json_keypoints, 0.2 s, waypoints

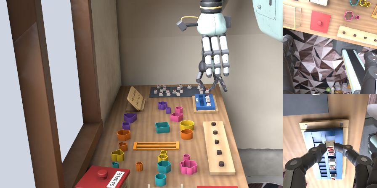R 247 -418 65, 6 3 -100, -99 16 -5, 11, tips 0 -14 145, 23 86 141, 0 14 147, -23 88 140. L 417 356 409, 0 0 -100, 0 -100 0, 126, tips 0 76 145, 23 -74 147, 0 -74 147, -23 -74 147. Base. Camera 688 1465 726, -6 -94 -33, -100 8 -5
{"right": {"points": [240.5, -420.9, 185.0, 262.6, -420.1, 66.1, 232.3, -415.3, 64.4], "thumb": [0.0, -14.3, 144.6], "index": [23.0, 86.1, 140.6], "middle": [0.0, 14.2, 146.7], "ring": [-23.0, 87.5, 140.3]}, "left": {"points": [416.6, 356.3, 529.0, 416.5, 283.3, 409.1, 416.5, 429.4, 409.0], "thumb": [0.0, 75.7, 144.9], "index": [23.0, -74.1, 146.5], "middle": [0.0, -74.1, 146.5], "ring": [-23.0, -74.1, 146.5]}, "base": [0.0, 0.0, 0.000]}

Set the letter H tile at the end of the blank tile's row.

{"right": {"points": [241.6, -421.2, 176.3, 258.3, -419.7, 57.0, 238.6, -416.4, 56.0], "thumb": [0.0, -10.6, 142.9], "index": [23.0, 86.2, 140.6], "middle": [0.0, 7.2, 144.7], "ring": [-23.0, 86.5, 140.3]}, "left": {"points": [417.3, 356.5, 528.8, 417.0, 283.3, 408.9, 417.1, 429.4, 408.8]}, "base": [0.1, 0.1, 0.000]}
